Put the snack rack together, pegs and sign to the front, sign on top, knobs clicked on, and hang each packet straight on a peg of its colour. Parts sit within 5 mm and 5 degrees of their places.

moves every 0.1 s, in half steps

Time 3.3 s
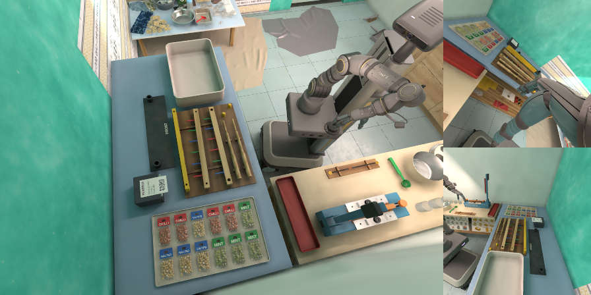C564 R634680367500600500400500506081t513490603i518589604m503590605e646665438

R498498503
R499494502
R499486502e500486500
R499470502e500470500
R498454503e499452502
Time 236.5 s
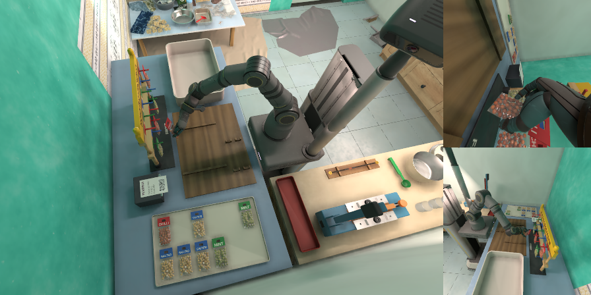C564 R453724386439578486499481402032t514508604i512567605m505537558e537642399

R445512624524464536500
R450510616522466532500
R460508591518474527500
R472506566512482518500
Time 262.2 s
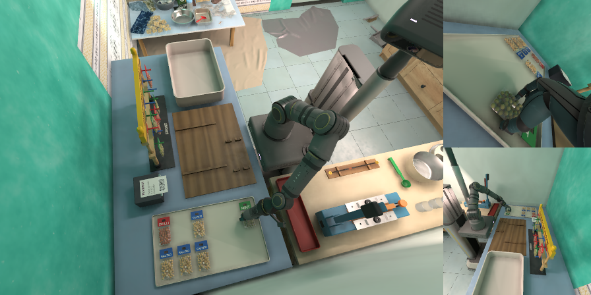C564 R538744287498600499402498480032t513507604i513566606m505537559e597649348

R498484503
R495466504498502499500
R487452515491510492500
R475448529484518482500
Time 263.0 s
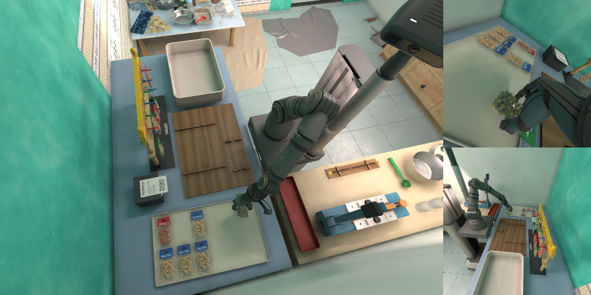C564 R530733297518596478402519501032t513507604i513566606m505537559e586637358

R443480570460544451500
R444480571460546451500
R443480570460546451500
R444480571461546454500
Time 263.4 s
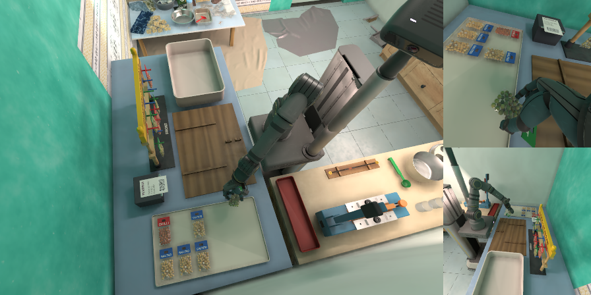C564 R522730307534581452413547518032t513507604i513567606m505537559e573631370

R443482573461544454500
R444482571461544454500
R444482571459544453500
R444480568459546453500
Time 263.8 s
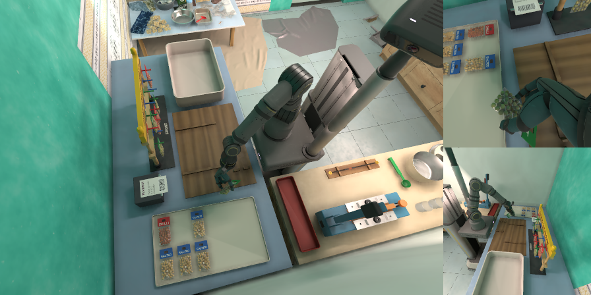C564 R514727317537559428434571525032t513507604i513567606m505537559e566630378

R446482569459546453500
R447482568459546453500
R449484567459546453500
R449484567459544453500
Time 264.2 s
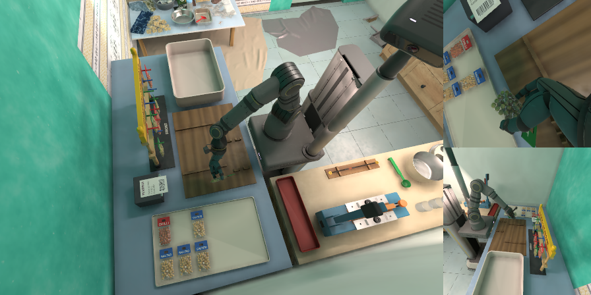C564 R505723327528532409462590520032t513507604i513567606m505537559e560631380

R448484569459544453500t502504500i500496499m500500499
R448482569460544451500
R449482572460544451500e450522502
R448480573460544451500
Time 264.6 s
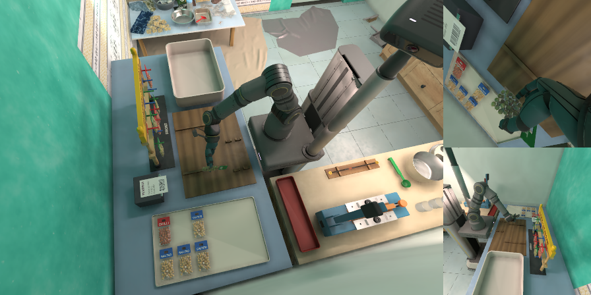C564 R496720338509506401491599505032t514507605i513566605m505537558e552633381

R447480575462544453500
R446478577463544451500t499504500
R446478577462542450500
R446478579462542450500
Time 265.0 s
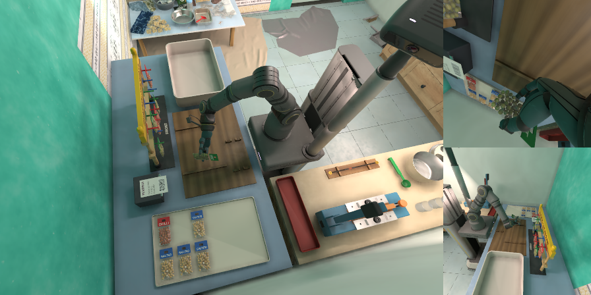C564 R486715350484486402517597483031t514507605i513566605m505537558e544637383

R444476583462542450500
R443474584462542450500
R440472585463542448500
R439472587463542448500
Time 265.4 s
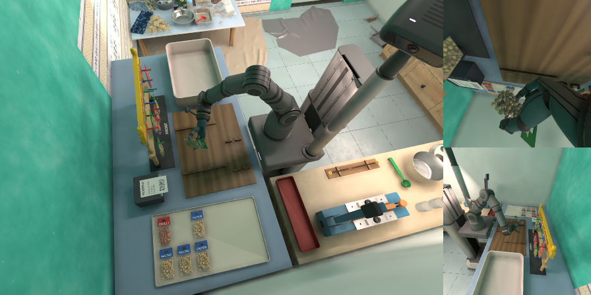C564 R476711363456475414536583458031t513507605i513566605m505537558e537642388

R438470588463540448500
R437468590463540448500
R435466592461540447500
R435466592461540447500e484514530
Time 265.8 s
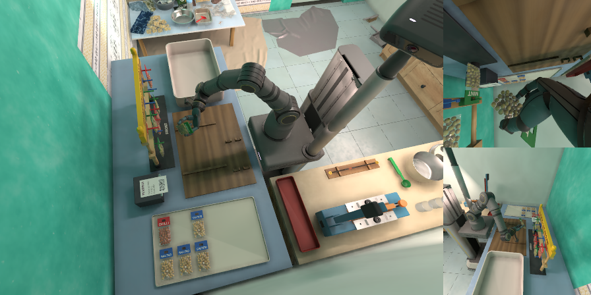C564 R465706378431476432545559434031t513507605i513566605m505537558e533644394

R435464592461540447500e488512528
R435464592463540448500
R434464593463542448500
R433464592463542448500
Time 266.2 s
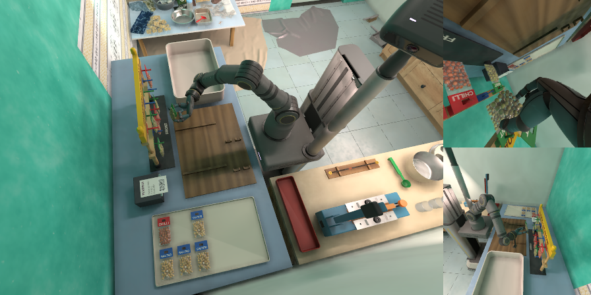C564 R454701394413487453542531414031t513507605i513566605m505537558e532646399

R434464590463540448500
R438466584465536452500
R449472567471530461500
R465480549480522472500
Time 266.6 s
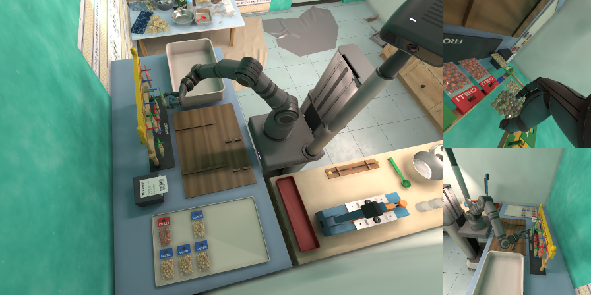C564 R444696407404504471529505404031t513507605i513566605m505537558e531647404

R479488527487514484500
hold
hold
hold
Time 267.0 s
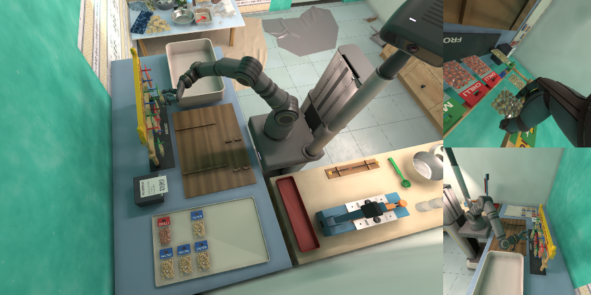C564 R442695410403508476524499403031t513507605i513566605m505537558e532647404

hold
hold
hold
R501500498
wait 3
R497500498
R492500497502500501500
R485500494
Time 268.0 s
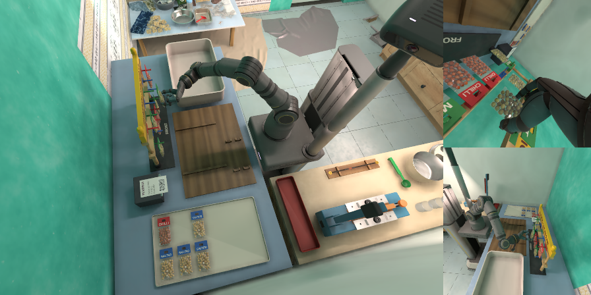C564 R442695409403508476524500403031t513507605i513566605m505537558e532647404

R478498493502502504500
R472498491502502501500
R468496490502502497500
R470498491502500489500t498504500
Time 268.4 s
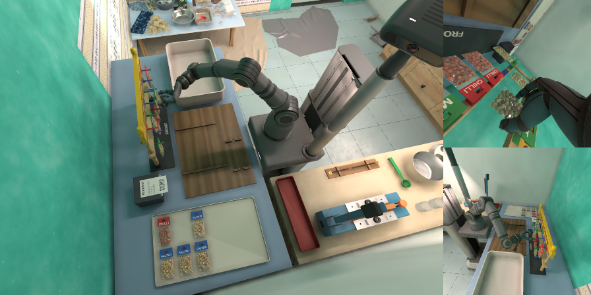C564 R438695408403508476524501403031t513507605i513566605m505537558e530649404

R475500495505500486500
R484502499503500488500
R491502499502500489500t500503500i500497500
R496500499t501501500i500499500
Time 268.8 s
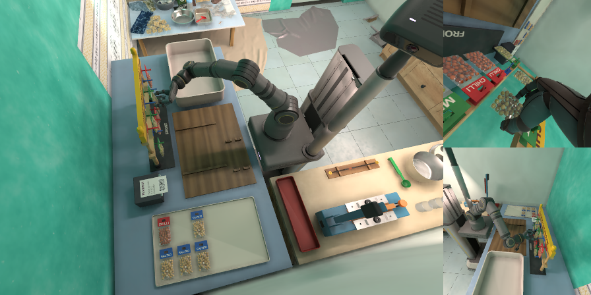C564 R434696407404515476524501403032t512507604i513566605m505537558e529650404

Rt501499500i500501500
Rt500498500i500501500
Rt500498500i500502500
Rt500497500i500503500
